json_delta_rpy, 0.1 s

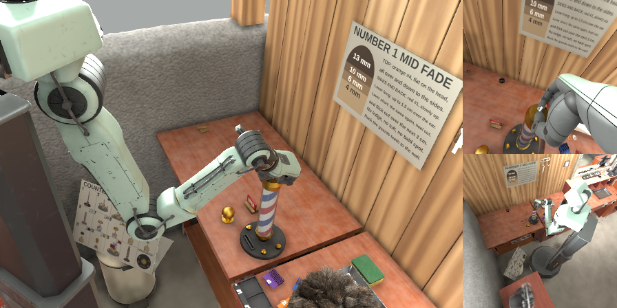R 469 -293 1061, 20 24 -95, 77 -63 0, 0, tips 23 41 128, 25 66 131, 8 53 80, -13 51 71. Base. Camera -323 -575 1836, 68 37 -64, 51 -86 5

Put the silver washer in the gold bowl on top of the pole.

{"arm": {"grip": 0.02, "thumb": {"thumb_x": 0.1, "thumb_y": -2.0, "thumb_z": -0.2}, "index": {"index_x": 0.2, "index_y": 2.0, "index_z": 0.1}}}
